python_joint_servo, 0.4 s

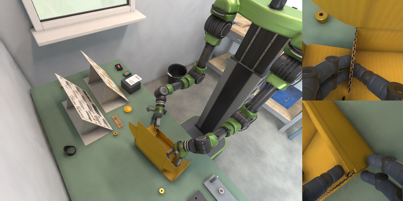R joints -2 0 99 62 -55 100, 597 -82 859, 48 33 -82, -38 -76 -53, 25, tips 0 -20 143, 12 27 146, -12 17 145. L joints -1 8 92 41 -63 75, 665 153 849, 65 6 -76, 9 -100 0, 0, tips 0 6 144, 12 -8 147, -12 -9 146. Torso joints 620. Base. Camera 1017 339 1829, -42 -49 -76, -81 58 8
right.servo_j([-0.032, 0.004, 1.728, 1.081, -0.956, 1.747])
right.gripper.move(0.025)
right.move_thumb(0.000, -0.020, 0.143)
right.move_index(0.012, 0.027, 0.146)
right.move_middle(-0.012, 0.017, 0.145)
left.servo_j([-0.025, 0.138, 1.610, 0.708, -1.092, 1.304])
left.gripper.move(0.000)
left.move_thumb(0.000, 0.006, 0.144)
left.move_index(0.012, -0.008, 0.147)
left.move_middle(-0.012, -0.009, 0.146)
torso.move(0.620)
base.move(0.000, 0.000, 0.000)

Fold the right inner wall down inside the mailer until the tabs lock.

right.servo_j([-0.160, 0.092, 1.733, 0.564, -1.021, 2.169])
right.gripper.move(0.000)
right.move_thumb(0.000, -0.009, 0.140)
right.move_index(0.012, 0.014, 0.144)
right.move_middle(-0.012, 0.008, 0.143)
left.servo_j([-0.024, 0.140, 1.597, 0.712, -1.091, 1.299])
left.move_thumb(0.000, -0.010, 0.136)
left.move_index(0.012, 0.007, 0.140)
left.move_middle(-0.012, 0.005, 0.140)
